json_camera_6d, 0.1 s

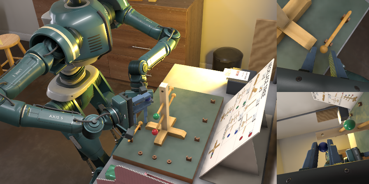R 28 25 1023, 79 -38 48, 5 82 57, 21. L 8 113 1226, 5 99 15, -100 4 4, 30. Base. Camera 853, -6 -81 -58
{"right": {"position": [0.028, 0.025, 1.023], "rotation": [0.611, 0.429, -0.666, 0.052, 0.817, 0.574], "gripper": 0.021}, "left": {"position": [0.008, 0.113, 1.226], "rotation": [-0.038, 0.154, -0.987, -0.998, 0.039, 0.045], "gripper": 0.030}, "base": [0.000, 0.000, 0.000]}

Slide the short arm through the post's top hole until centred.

{"right": {"position": [0.028, 0.025, 1.023], "rotation": [0.611, 0.429, -0.666, 0.052, 0.817, 0.574], "gripper": 0.000}, "left": {"position": [0.009, 0.122, 1.228], "rotation": [-0.039, 0.151, -0.988, -0.998, 0.040, 0.045], "gripper": 0.030}, "base": [0.000, 0.000, 0.000]}
